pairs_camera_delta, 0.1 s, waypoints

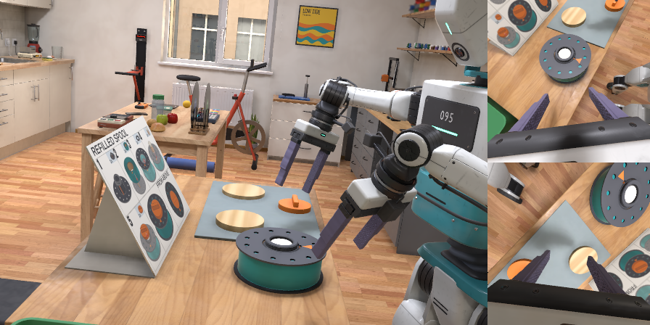R 134 58 1345, -39 91 15, -75 -22 -62, 94. L 184 157 956, -36 71 60, 82 -6 57, 100. Camera 500, 9 -97 -24

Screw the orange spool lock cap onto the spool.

R: position x=+20 y=-27 z=+117 rotation rx=+14.6 ry=-31.4 rz=-16.0 | L: position x=+0 y=+0 z=+0 rotation rx=-0.1 ry=+0.0 rz=+0.0
